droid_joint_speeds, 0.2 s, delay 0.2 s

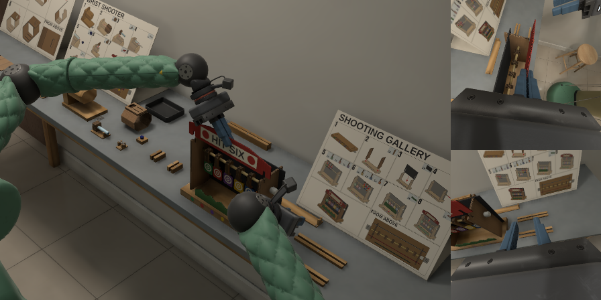R joints 92 71 -73 135 -127 81 67, 692 -327 208, 82 -4 -57, -5 -100 0, 32. L joints 102 33 -83 96 -58 65 -30, 774 -62 254, -3 -67 -74, -100 5 0, 2. Torso joints 462. Base. Camera -215 -821 1124, 64 50 -58, 64 -77 4

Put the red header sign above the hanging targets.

[0.00, 0.00, 0.00, 0.00, 0.00, 0.00, 0.00, 0.71, 0.00, 0.00, 0.00, 0.00, 0.00, 0.00, 0.00, 1.00, 0.000, 0.000, 0.000, 0.00]
